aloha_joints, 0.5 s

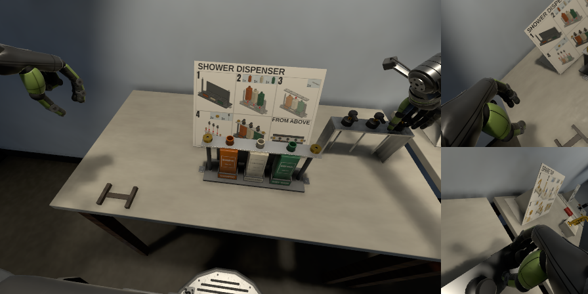R joints 105 51 -117 70 66 -73 86, 597 -482 161, 0 -1 -100, 49 -87 1, 46, tips 15 16 124, 21 77 126, 4 77 125, -12 78 122, -28 80 109. L joints 136 89 -108 118 92 -80 20, 398 379 309, 0 0 -100, -99 17 0, 33, tips 15 -23 125, 23 -71 125, 7 -71 125, -10 -40 66, -21 -39 59. Torso joints 426. Base. Head 7 50. Camera 99 10 570, 64 8 -77, 12 -99 0
[2.380, 1.554, -1.879, 2.057, 1.602, -1.392, 0.357, 0.34, 0.015, -0.023, 0.125, 0.023, -0.071, 0.125, 0.007, -0.071, 0.125, -0.010, -0.040, 0.066, -0.021, -0.039, 0.059, 1.826, 0.890, -2.044, 1.222, 1.150, -1.273, 1.495, 0.47, 0.015, 0.016, 0.124, 0.021, 0.077, 0.126, 0.004, 0.077, 0.125, -0.012, 0.078, 0.122, -0.028, 0.080, 0.109, 0.426, 0.000, 0.000, 0.000, 0.122, 0.873]

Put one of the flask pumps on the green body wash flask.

[2.380, 1.554, -1.880, 2.057, 1.602, -1.392, 0.357, 0.34, 0.015, -0.023, 0.125, 0.023, -0.071, 0.125, 0.007, -0.071, 0.125, -0.010, -0.040, 0.066, -0.021, -0.039, 0.059, 1.826, 0.890, -2.044, 1.222, 1.150, -1.273, 1.495, 0.11, 0.015, 0.025, 0.123, 0.021, 0.065, 0.126, 0.004, 0.067, 0.124, -0.012, 0.061, 0.122, -0.028, 0.063, 0.109, 0.426, 0.000, 0.000, 0.000, 0.121, 0.873]
